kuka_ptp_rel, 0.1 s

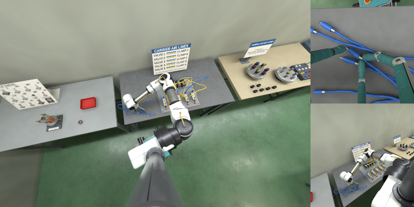R joints 80 21 -114 109 82 -79 44, 405 -45 15, -18 -19 -96, 66 70 -27, 29, tips 0 -47 200, 7 3 199, -7 3 199. Torso joints 502. Base. Head -28 69. Camera 26 -31 1141, 32 -17 -93, -46 -89 0

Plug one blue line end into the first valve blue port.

GRIP(29.8)
